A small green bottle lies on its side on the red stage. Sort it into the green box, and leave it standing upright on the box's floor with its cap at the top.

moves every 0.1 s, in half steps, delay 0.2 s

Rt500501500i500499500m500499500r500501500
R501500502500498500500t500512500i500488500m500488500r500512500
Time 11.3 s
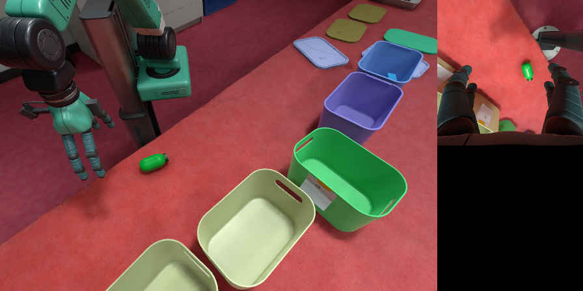C552 R426608334500600500486500599126t518426647i518574647m482574647r482426647e435526407

R503502501501494502500
R505504504503488505500t500510499i500490499m500490499r500510499
R509508506507480507500t500506499i500490499m500490499r500510499
R511510509508472509500t500506500i500489500m500489500r500511500
R514510510511468509500t500506500i500488500m500488500r500512500
R515512512512464511500t500506500i500489500m500489500r500511500
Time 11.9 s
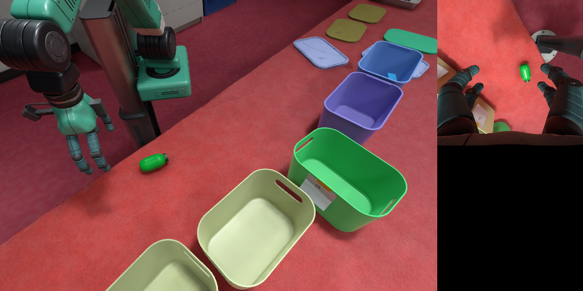C552 R427609335496600503475496597100t518441646i518557646m482557646r482443646e436527406

R516514513512464511500t500507500i500495500m500495500r500505500
R516514513512464511500t500508500i500496500m500496500r500504500
R516512513512464511500t500503500
R518512512512464511500t500504500i500486499m500486499r500514499
R517514515514464510500t500503500i500499500m500499500r500501500
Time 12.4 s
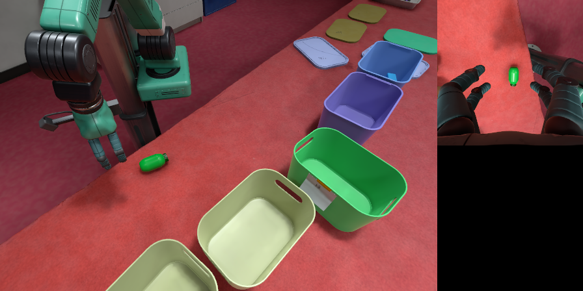C552 R431612339484598510447482583078t518452646i518545647m482545647r482455647e441528404

R517514515513464508500t500506500i500494500m500494500r500506500
R517514515513464508500t500502500i500506500m500506500r500494500
R519514514513464508500i500504500m500504500r500496500
R519516514514464510500
R519516514514464510500
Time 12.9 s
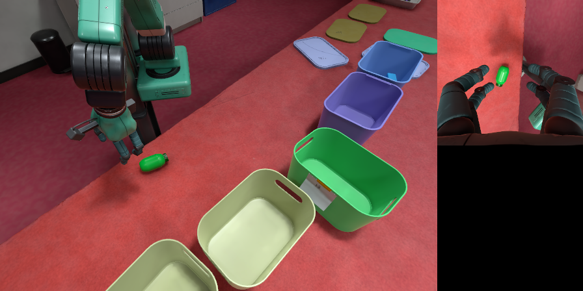C552 R435615343471595514425469559068t518457646i518541646m482541646r482459646e446528404

R517514515514464507500
R517514515514464507500
R517516515516464509500
R517516515516464509500
R517516515514466507500
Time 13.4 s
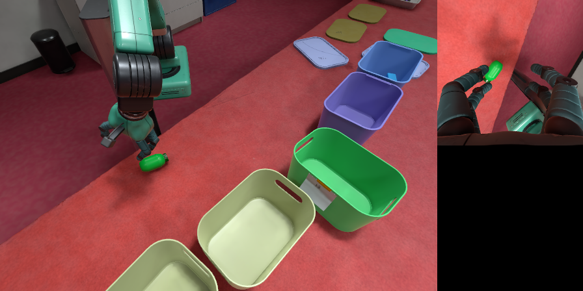C552 R439619346459590514414457527071t518456646i518543646m482543646r482457646e452529403

R517514515514466507500
R517516515516464509500
R518516512517464508500
R516516513517466508500
R516516513517466508500
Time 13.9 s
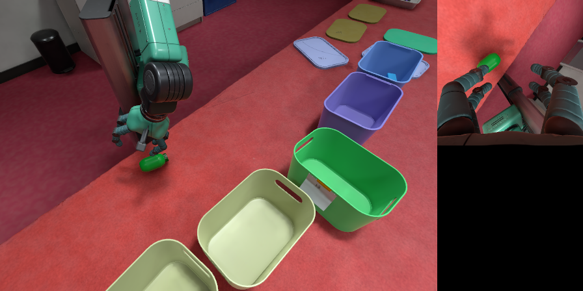C552 R443623350448585512415448493071t518456646i518543646m482543646r482457646e458530404

R515516516517466508500
R514516514517464508500
R514516514517464508500
R513518513517466508500
R513516513517466508500
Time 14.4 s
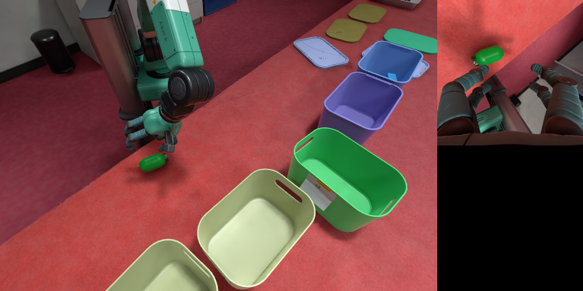C552 R447627354439579506426446459071t518456646i518543646m482543646r482457646e463531404

R513516513517466508500
R513516513517466508500
R512516511517466508500
R509516511518466509500
R509516511518466509500
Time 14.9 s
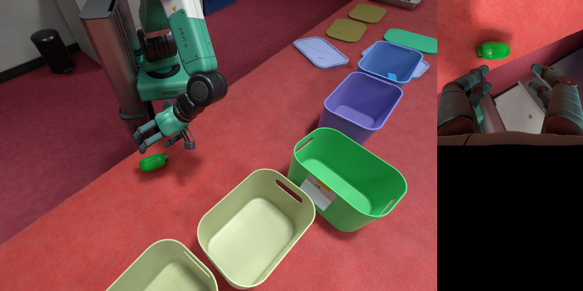C552 R450631357432574498448450431071t518456646i518543646m482543646r482457646e468532405

R509518511518466509500
R509518511518466509500
R508516509518468509500
R508516509518468509500
R506516508519468511500
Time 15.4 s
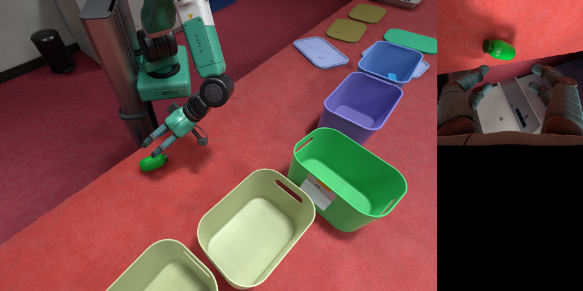C552 R453636359428568488476460411071t518456646i518543646m482543646r482457646e473533406

R506516508519468511500
R504516507519468511500
R504516507519466511500
R503516508519466511500
R502516506519468511500
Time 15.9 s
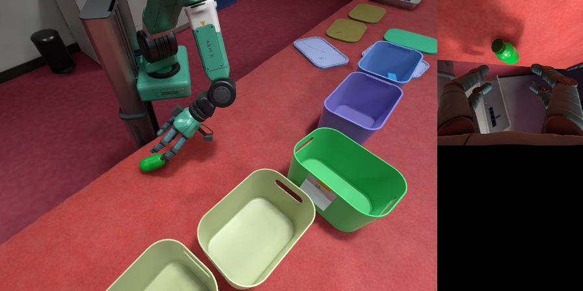C552 R454640361426564478507476403071t518456646i518543646m482543646r482457646e478535406

R501516504519468511500
R498516504517470511500
R498514504516474509500
R499510503513480508500
R500506500508486504500
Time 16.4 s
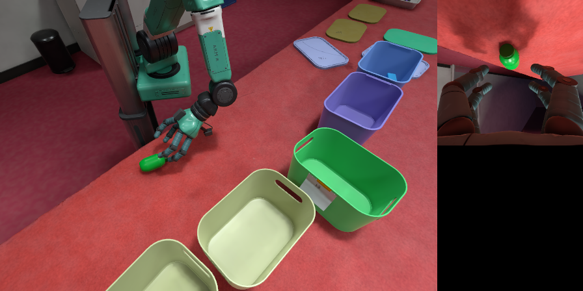C552 R454644362428561467537494407071t518456646i518543646m482543646r482457646e481536406

R500504500504494502500
hold
R500500500500500500500
hold
hold
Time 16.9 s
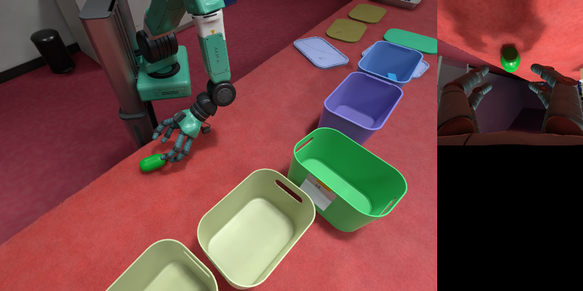C552 R454645362428560465544500410071t518456646i518543646m482543646r482457646e481537406

hold
R496504498
R489512495
R478524488
R470536484t500506500i500494500m500494500r500506500
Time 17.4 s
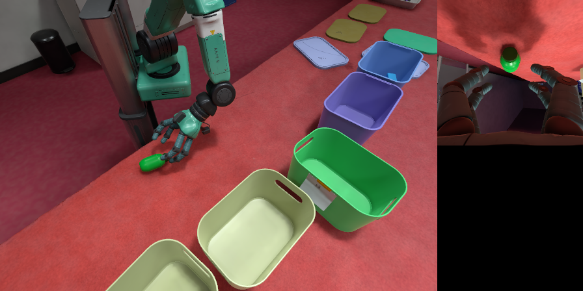C552 R453646362429560464544500410071t518456646i518543646m482543646r482457646e481537405

R467540483t500512500i500488500m500488500r500512500
R468540485t500512500i500488500m500488500r500512500
R475528488t500512500i500488500m500488500r500512500
R483518492t500512500i500488500m500488500r500512500
R492508498t500512500i500488500m500488500r500512500
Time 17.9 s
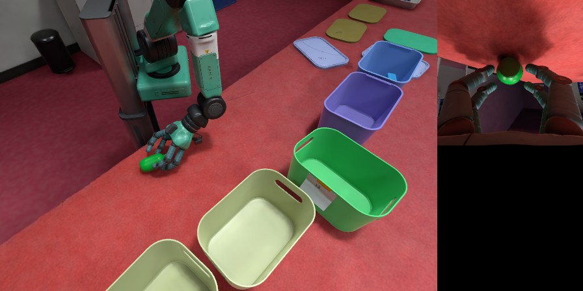C552 R446655358429560465544500410046t518469647i518531647m482531647r482469647e480544396

R497504499t500502499i500496499m500497499r500503499
Rt500505497i500490496m500493497r500506497
Rt500509496i500483494m500487495r500511495
Rt500507498i500490497m500493498r500507498
hold
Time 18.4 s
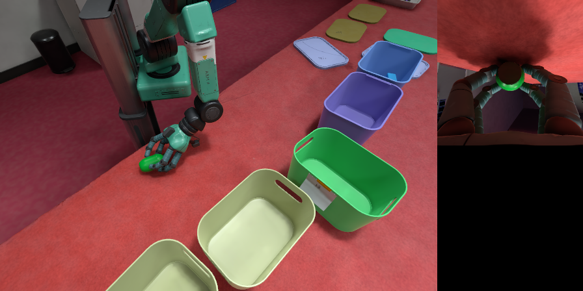C552 R445656357429560464544500410035t519474646i518526646m482524645r482477645e479545395

hold
R501488502
R503476501500502500500
R508458497497506492500
R516446494496510483500
R520442494495516477500
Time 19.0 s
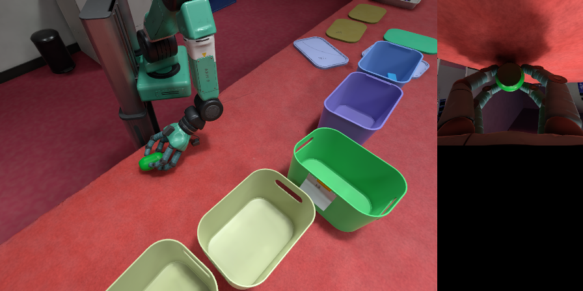C552 R445653357428561465543499410035t519474646i518526646m482524646r482476646e477541398

R524444493493520471500
R531450492493522468500
R538450492492522467500
R544452490493522468500
R548454490492520469500
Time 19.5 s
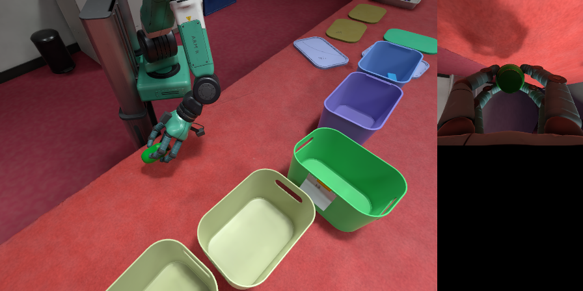C552 R452639356440575472527486405033t519476646i518525646m482523645r482477645e468528411

R553454486493522468500
R557456488492522467500
R563458487492522467500
R568460486492520469500
R571464484492520469500
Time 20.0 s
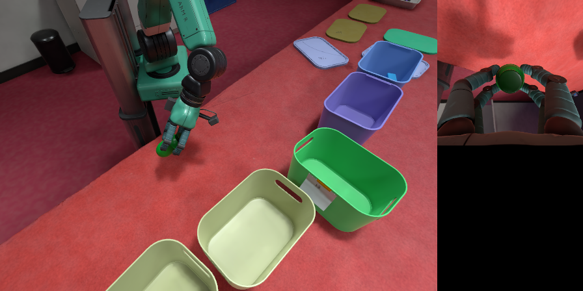C552 R466628353458588477502475403033t519476646i518525646m482523645r482477645e463523418

R575466484493522468500
R582466482492522467500
R584468482493520468500
R589470482493520468500
R592472482492522467500
